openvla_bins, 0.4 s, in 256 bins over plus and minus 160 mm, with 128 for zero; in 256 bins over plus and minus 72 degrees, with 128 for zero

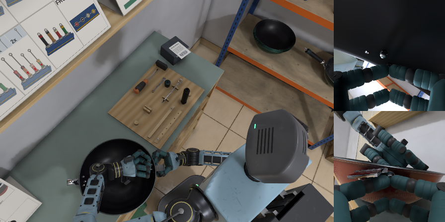R -70 235 1034, -87 8 -48, -24 -93 28, 0, tips 19 -7 109, 19 8 110, -19 6 110, -19 -7 112. L -60 211 1007, 91 -14 39, -40 -50 76, 0, tips 18 6 109, 19 -8 109, -19 -6 107, -19 6 107. Base. Camera 1090, 9 -46 -88

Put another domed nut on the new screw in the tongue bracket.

128 128 128 128 128 128 0 128 128 128 128 128 128 128 128 128 128 128 128 131 139 124 199 128 173 0 128 128 128 128 128 128 128 128 128 128 128 128 128 128 128
